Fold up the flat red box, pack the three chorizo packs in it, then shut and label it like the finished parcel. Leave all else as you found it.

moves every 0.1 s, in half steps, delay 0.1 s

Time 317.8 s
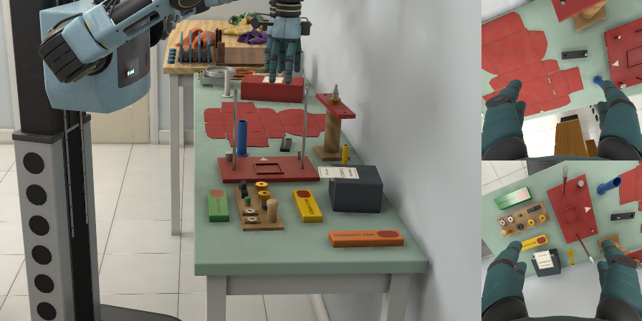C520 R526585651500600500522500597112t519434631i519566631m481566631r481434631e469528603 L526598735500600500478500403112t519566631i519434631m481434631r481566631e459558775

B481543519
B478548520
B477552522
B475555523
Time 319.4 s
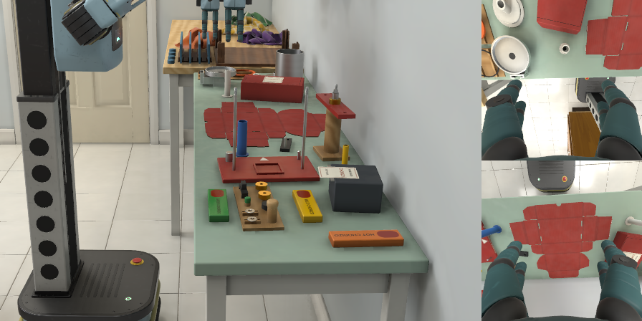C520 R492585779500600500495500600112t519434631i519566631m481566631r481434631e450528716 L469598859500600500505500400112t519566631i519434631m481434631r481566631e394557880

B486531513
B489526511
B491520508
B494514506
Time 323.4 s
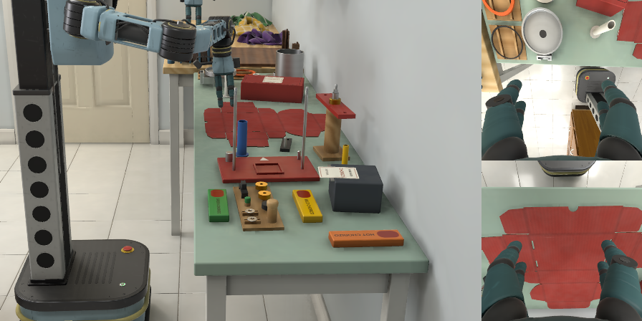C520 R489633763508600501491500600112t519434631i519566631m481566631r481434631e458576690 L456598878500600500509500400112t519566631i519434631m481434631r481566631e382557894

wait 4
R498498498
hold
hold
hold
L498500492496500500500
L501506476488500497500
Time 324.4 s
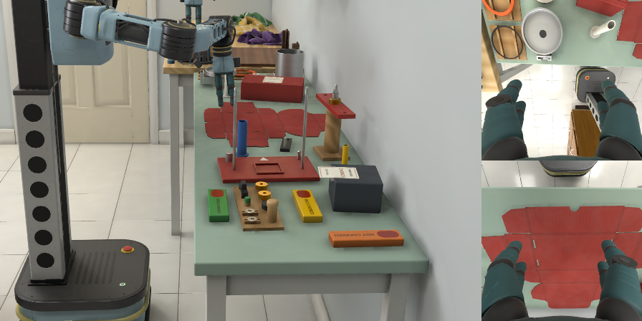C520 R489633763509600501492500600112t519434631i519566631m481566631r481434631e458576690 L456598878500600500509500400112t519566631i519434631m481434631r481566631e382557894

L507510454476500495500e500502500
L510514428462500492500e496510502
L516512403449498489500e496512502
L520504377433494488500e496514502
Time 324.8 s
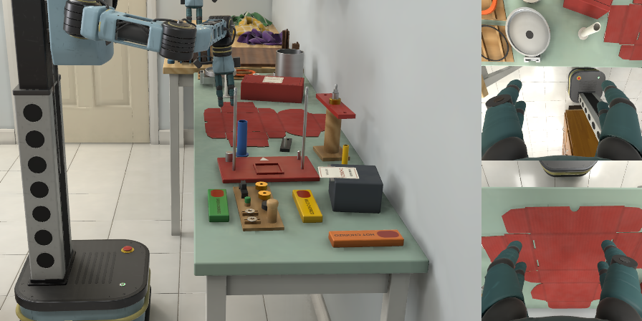C520 R489633763509600501492500600112t519434631i519566631m481566631r481434631e458576690 L457599871502599487509487401112t519566631i519434631m481434631r481566631e382558894

L523490355419488487500e496520502
L530468344404480490500e498528502
L538442340392470493500e500530504
L547416349384458503500
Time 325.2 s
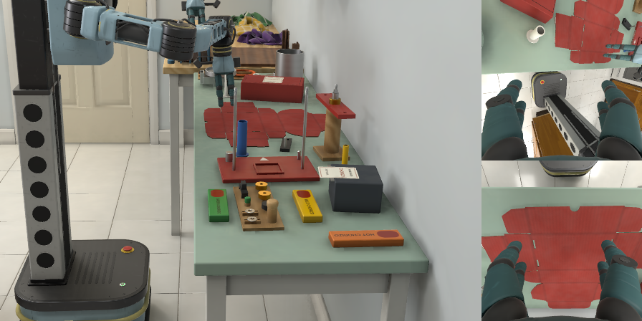C520 R489633763509600501492500600112t519434631i519566631m481566631r481434631e458576690 L462598847511583446512445418112t519566631i519434631m481434631r481566631e382561894

L562396370377446515500e506538502
L576388402374436530500e512540501
L594400442375428546500e516538499
L612430479378420565500e520536499
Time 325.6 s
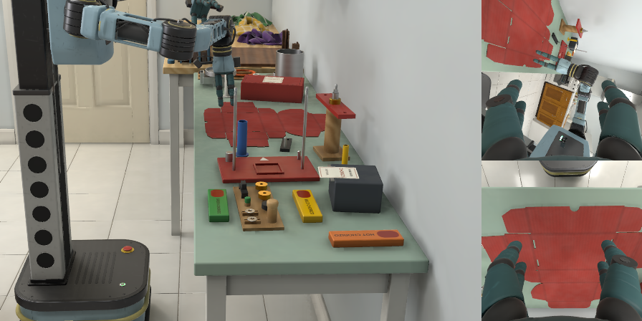C520 R489633763509600501492500600112t519434631i519566631m481566631r481434631e458576690 L473581822531530410534408480112t519566631i519434631m481434631r481566631e382566894

L632472512387414583500e532538496
L640516535400414596500e545542493
L636554540416418601500e561538488
L614582529432424604500e571538482
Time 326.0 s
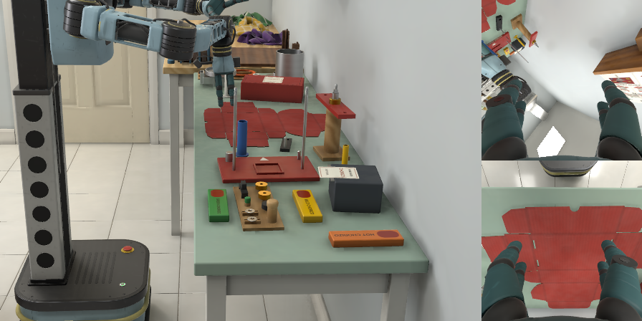C520 R489633763509600501492500600112t519434631i519566631m481566631r481434631e458576690 L496572823569494428558446561112t519566631i519434631m481434631r481566631e387573893

L582604507447434607500e580532477
L541622482461444610500e584520473
L502628462475454611500e584510471
L467622450487464609500e584500467
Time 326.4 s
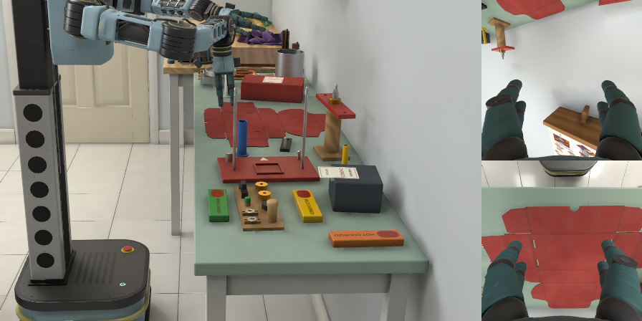C520 R489633763509600501492500600112t519434631i519566631m481566631r481434631e458576690 L513593826587531463535514593112t519566631i519434631m481434631r481566631e404579889

L435608446500472604500e580494465
L413590451510480597500e574484464
L400570462519486589500e568480464
L397548474525490580500e562474466
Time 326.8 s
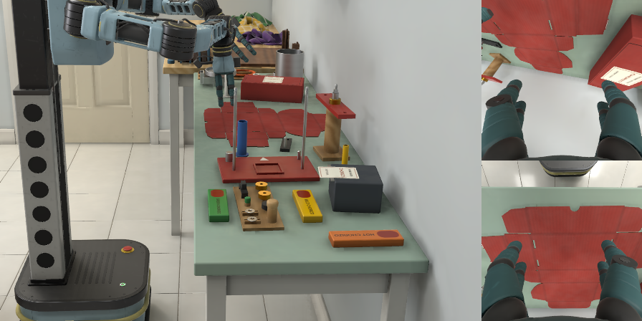C520 R489633763509600501492500600112t519434631i519566631m481566631r481434631e458576690 L504612818563573474508528596112t519566631i519434631m481434631r481566631e413578885

L401530486528494568500e552476469
L410514495529496558500e544476473
L424504499527498548500e538478474
L442498502524500536500
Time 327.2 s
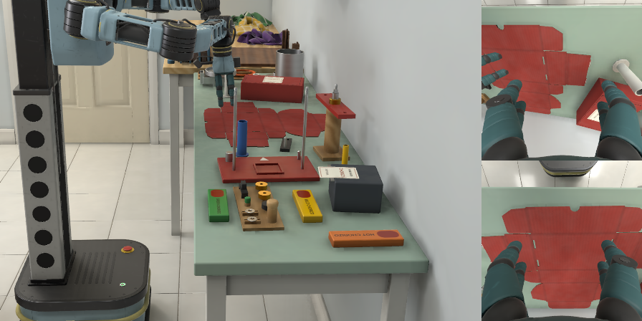C520 R489633763509600501492500600112t519434631i519566631m481566631r481434631e458576690 L484619815523597491492511599112t519566631i519434631m481434631r481566631e424573879

L460496504517500525500
L476498503509500515500
hold
L496498500
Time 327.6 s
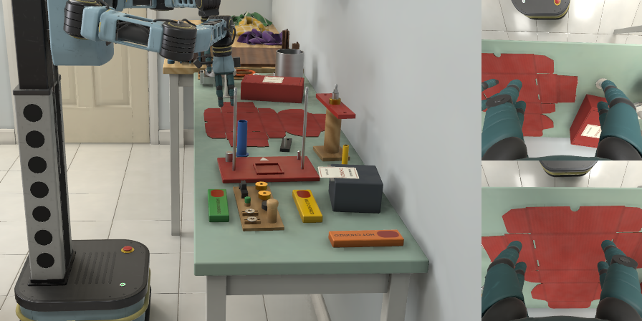C520 R489633763509600501492500600112t519434631i519566631m481566631r481434631e458576690 L477619816509600500491501600112t519566631i519434631m481434631r481566631e426571877

hold
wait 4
L496498500
hold
hold
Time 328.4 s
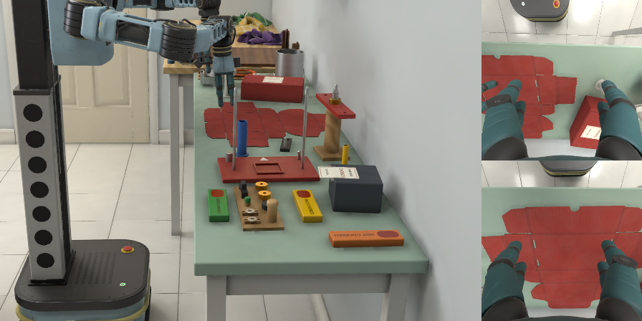C520 R489633763509600501492500600112t519434631i519566631m481566631r481434631e458576690 L477619816509600500491501600112t519566631i519434631m481434631r481566631e426571877

hold
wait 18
R530532506499500510500 L529506486496502496500t500497500i500504500m500504500r500496500
R557568512499500518500 L562516474490502493500t500488500i500512500m500512500r500488500
R554602509499500516500 L595526460485504489500t500488500i500512500m500512500r500488500
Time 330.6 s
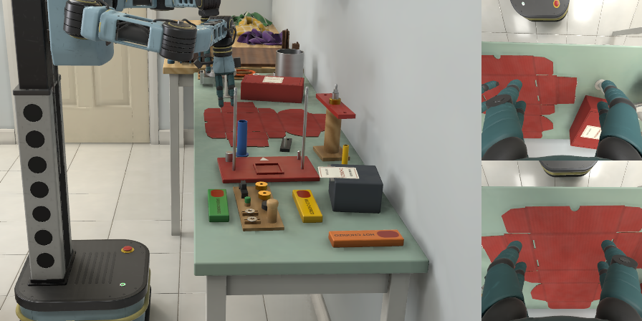C520 R490634763507600501492500600112t519434631i519566631m481566631r481434631e458577691 L478619816509600500492501600112t519565631i519435631m481435631r481565631e427571877

R528612504 L613532455479504487500t500489500i500511500m500511500r500489500
R504592500 L621532449477504485500t500489500i500511500m500511500r500489500e543518445
R494562498 L619530449477502483500t500489497i500511498m500511498r500489498
R494530498 L603528454481502485500t500489492i500511494m500511494r500489494
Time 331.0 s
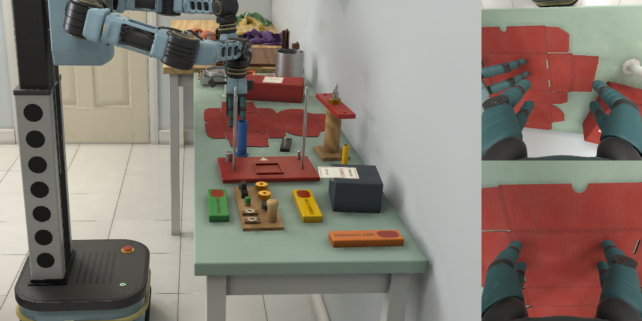C520 R497653764500600500492500600112t519434631i519566631m481566631r481434631e458585700 L500625807516598487495514599083t519549631i519450631m481450631r481550631e436575866

R496520498 L582524465485502487500t500486485i500512487m500512487r500488487
L553516479t500485484i500516483m500516483r500484483
Lt500488487i500514485m500514485r500486485
Lt500491491i500511489m500511489r500489489
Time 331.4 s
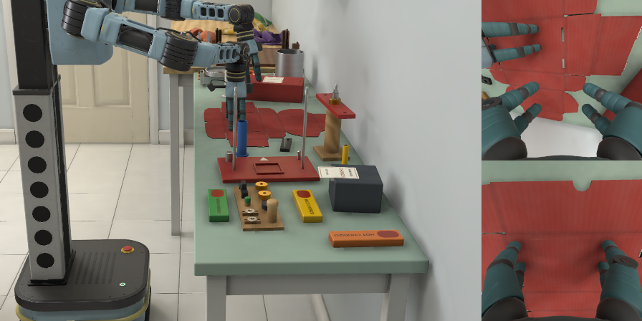C520 R497653764501600500492500600112t518433631i519567631m481566631r481433631e458585700 L512629802521595479497522597053t519533618i519464621m481464621r481536621e440578859

Rt500502501r500501501 Lt500492495i500508493m500508493r500491493
Lt500497498i500508496m500508496r500492496
Ri500499501r500502501 Lt500497499i500502498m500502498r500498498
Lt500497500i500503499m500503499r500496499
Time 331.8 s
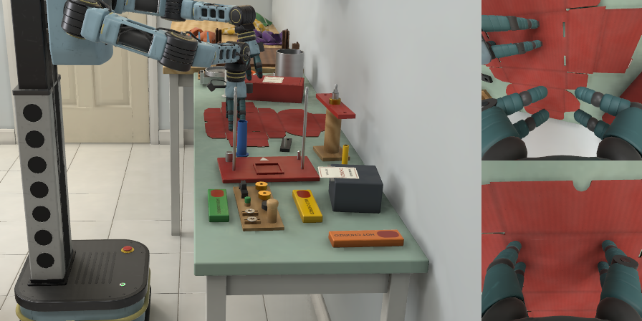C520 R497653764501600500492500600112t518433631i519566631m481566631r481433631e458585700 L513629801522595478497523597030t519523609i519477610m481477610r481523610e440578859

L502500498t500498499i500503498m500503498r500497498
Rm500499501 L504500498t500495497i500508496m500508496r500492496
Rt500502501 Lt500498499i500503499m500503499r500497499
L502500500t500500501i500500501m500500501r500501501
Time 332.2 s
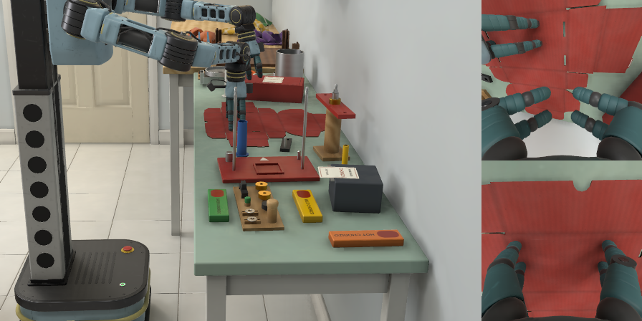C520 R497653764501600500492500600112t518433631i519567631m481566631r481433631e458585700 L514629801522595478497523597024t519520608i519480608m481480608r481519608e440578859

hold
Rt500503501i500498500
hold
R482520495 L506506500496500498500
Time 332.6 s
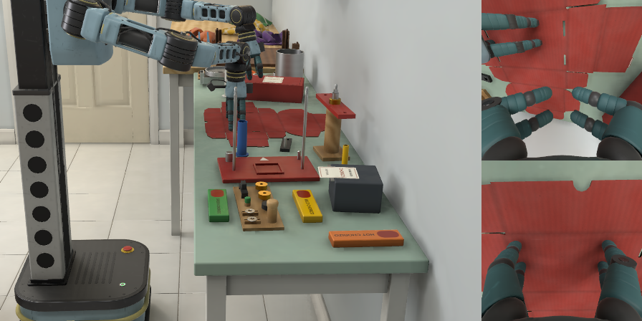C520 R497653764501600500492500600112t518434631i519567631m481566631r481433631e458585700 L514629802522595478497523597023t519520609i519481609m481481609r481520609e440578859

R461518488m500498500r500502501 L518518501488502495500
R439518480 L530528502482504495500
R427518476t501503501 L536534502476506493500
R423518473i500497502e487506453 L538536502477506491500
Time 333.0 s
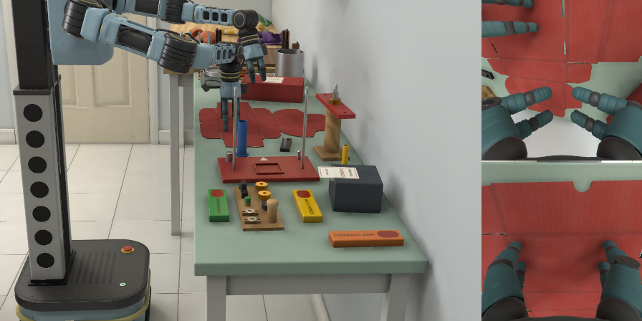C520 R492653763501600500491500600112t518434631i519567630m481567630r481434631e457585696 L518632802524593471499530595023t519520609i519480609m481480609r481520609e440580859

R423518473m500497501r500502500 L538538502475506490500
R419518473 L538540504479506491500
R416518471t502502501i500496502r500502500 L536544506480504493500
R433518478i500495502 L530548506486504493500
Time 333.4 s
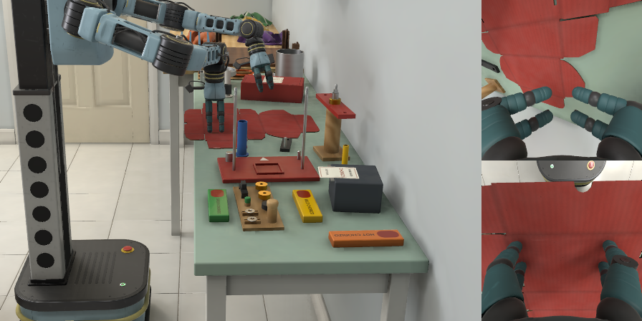C520 R479653759502600500492500600112t518434631i519568631m481567630r481434631e455585688 L525639803527586457504543590023t519520609i519480609m481480609r481520609e439585856

R471518488m500496502 L524550507
R498518498r500502501 L518548507
Ri500495502 L516544507
Ri500495502 L510532505
